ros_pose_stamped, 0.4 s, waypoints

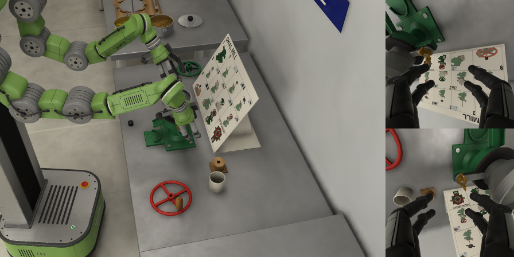R 710 -133 177, 27 29 -92, -23 95 23, 70, tips 19 -39 147, 18 47 147, -18 40 147, -18 -39 147. L 638 142 183, 58 -23 -78, 14 97 -18, 75, tips 18 43 147, 18 -47 146, -18 -40 147, -18 39 147. Base. Camera 762 -1245 1290, -3 70 -71, 100 5 1
right_pose: {position: {x: 0.7100, y: -0.1331, z: 0.1773}, orientation: {x: -0.098, y: 0.975, z: 0.132, w: 0.149}}
right_gripper: {position: 0.0704}
right_thumb: {thumb_x: 0.0187, thumb_y: -0.0394, thumb_z: 0.1468}
right_index: {index_x: 0.0184, index_y: 0.0470, index_z: 0.1466}
right_middle: {middle_x: -0.0184, middle_y: 0.0397, middle_z: 0.1469}
right_ring: {ring_x: -0.0184, ring_y: -0.0388, ring_z: 0.1468}
left_pose: {position: {x: 0.6376, y: 0.1424, z: 0.1829}, orientation: {x: 0.040, y: 0.944, z: -0.109, w: 0.310}}
left_gripper: {position: 0.0747}
left_thumb: {thumb_x: 0.0183, thumb_y: 0.0432, thumb_z: 0.1467}
left_index: {index_x: 0.0184, index_y: -0.0475, index_z: 0.1465}
left_middle: {middle_x: -0.0184, middle_y: -0.0396, middle_z: 0.1468}
left_ring: {ring_x: -0.0184, ring_y: 0.0387, ring_z: 0.1467}
base: {forward: 0.0000, left: 0.0000, turn_left: 0.000}

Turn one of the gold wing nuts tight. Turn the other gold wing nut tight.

right_pose: {position: {x: 0.7010, y: -0.1291, z: 0.1783}, orientation: {x: 0.021, y: 0.993, z: 0.102, w: 0.058}}
right_gripper: {position: 0.0595}
right_thumb: {thumb_x: 0.0187, thumb_y: -0.0283, thumb_z: 0.1469}
right_index: {index_x: 0.0184, index_y: 0.0482, index_z: 0.1468}
right_middle: {middle_x: -0.0184, middle_y: 0.0263, middle_z: 0.1469}
right_ring: {ring_x: -0.0184, ring_y: -0.0257, ring_z: 0.1469}
left_pose: {position: {x: 0.6294, y: 0.1177, z: 0.1858}, orientation: {x: 0.161, y: 0.903, z: -0.127, w: 0.378}}
left_gripper: {position: 0.0463}
left_thumb: {thumb_x: 0.0183, thumb_y: 0.0309, thumb_z: 0.1467}
left_index: {index_x: 0.0184, index_y: -0.0278, index_z: 0.1465}
left_middle: {middle_x: -0.0184, middle_y: -0.0275, middle_z: 0.1469}
left_ring: {ring_x: -0.0184, ring_y: 0.0265, ring_z: 0.1468}
